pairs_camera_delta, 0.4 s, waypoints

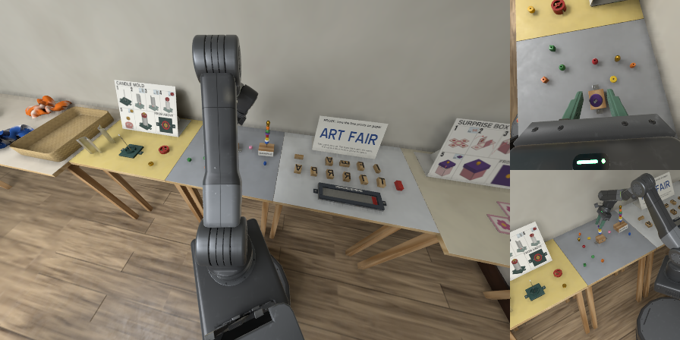R -137 -227 926, -48 44 76, 29 -74 61, 44. Base. Camera 733, 0 -63 -77

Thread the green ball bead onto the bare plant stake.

position x=-74 y=-5 z=-23 rotation rx=+0.0 ry=+0.0 rz=-0.3 | base forward=+0 left=+0 turn_left=+0.0
